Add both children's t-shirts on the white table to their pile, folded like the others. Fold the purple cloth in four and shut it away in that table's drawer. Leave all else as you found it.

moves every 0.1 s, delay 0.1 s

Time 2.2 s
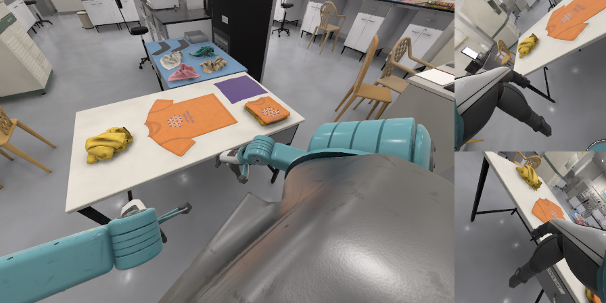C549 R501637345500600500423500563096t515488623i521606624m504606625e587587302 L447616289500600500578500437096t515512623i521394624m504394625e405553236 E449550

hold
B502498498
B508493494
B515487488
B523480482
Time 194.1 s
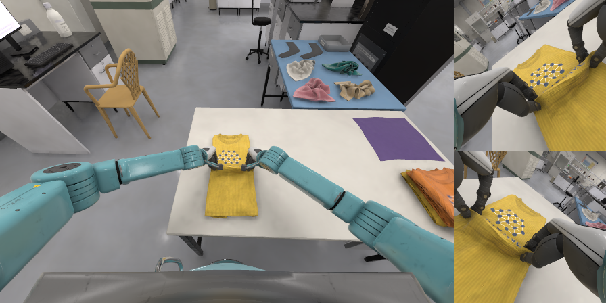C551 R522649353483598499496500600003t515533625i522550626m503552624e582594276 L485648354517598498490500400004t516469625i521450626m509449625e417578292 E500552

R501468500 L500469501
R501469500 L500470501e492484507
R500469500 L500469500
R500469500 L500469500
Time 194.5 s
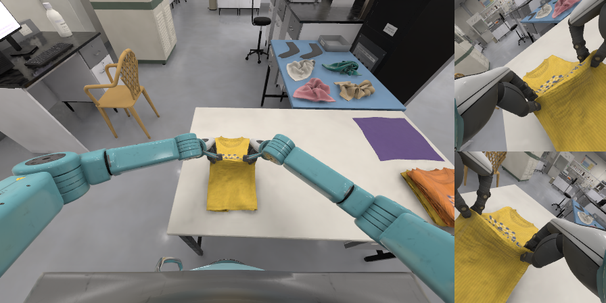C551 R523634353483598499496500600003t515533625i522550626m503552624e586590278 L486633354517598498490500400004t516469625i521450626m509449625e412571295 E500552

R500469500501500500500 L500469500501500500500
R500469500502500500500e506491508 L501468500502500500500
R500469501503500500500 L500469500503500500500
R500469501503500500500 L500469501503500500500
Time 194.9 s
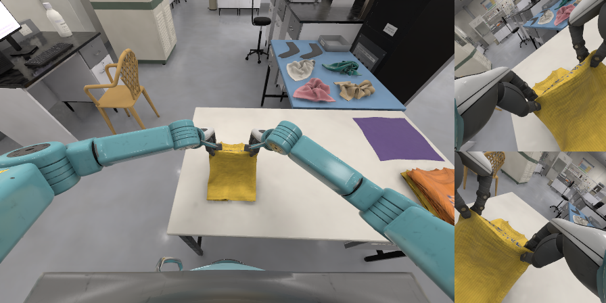C551 R523622353483598502496498600003t515533625i522550626m503552624e587588280 L486622354517598501490502400004t516469625i521450626m509449625e410567296 E500552

R500469500502500500500m502490495 L500469501503500500500e495485504
R500469500502500500500 L500469500503500500500
R500469501503500500500 L500469501503500500500
R500469502503500500500 L500470501502500499500
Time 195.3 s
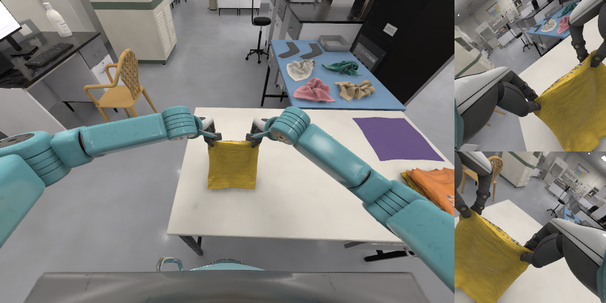C551 R523609353483598505496494600003t516533625i522550626m506553624e589584283 L486609354517598505491507401004t516469625i521450626m509449625e407562298 E500552

R500469502503500500500 L500469502503500499500
R499470503504500500500 L500469503503500500500
R500470505504500500500 L500470506504500500500e499485505
R500471509504500500500 L501471509504500500500e500485505
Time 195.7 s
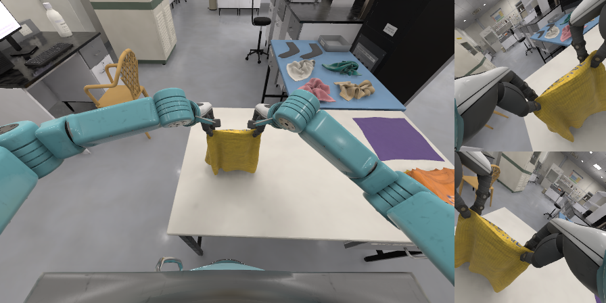C551 R523596355483598511496488599003t516533625i522550626m506553624e589581287 L486596356518598510491511401004t516468625i521450626m509449625e406557299 E500552

R500472513504500500500 L500473512504500500500e501486505
R500473516504500500500 L500473515504500499500
R501475517504500501500 L501474518504500499500
R501476519505500501500 L501476519504500500500
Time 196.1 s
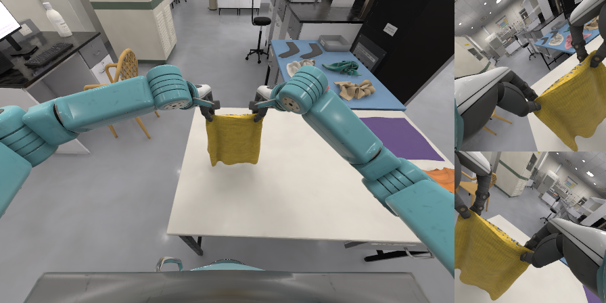C551 R523584360483597516496483598003t516533625i522550626m506553624e587576292 L486584361519597515491517402004t516468625i521450626m509449625e406551301 E500552

R501477520505500500500 L501477520504500500500
R501478522504500500500e496484511 L500478522504500499500
R500479522504500500500 L500479522504500499500
R500483518 L501484518503500500500
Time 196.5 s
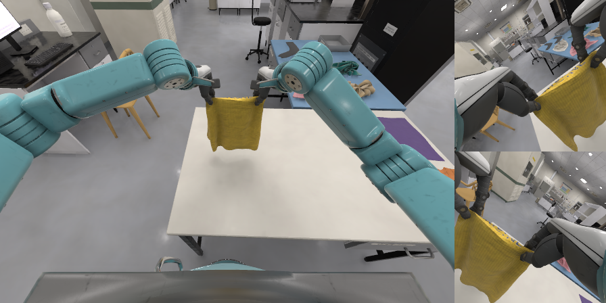C551 R523575369482596522496477597003t516534625i522550626m506553624e585571296 L486575370519596521491523403004t516468625i521450626m509449626e409547303 E500552

R500488513502500500500 L500488513503500500500
R501494507 L500494507
hold
R500500500501500500500
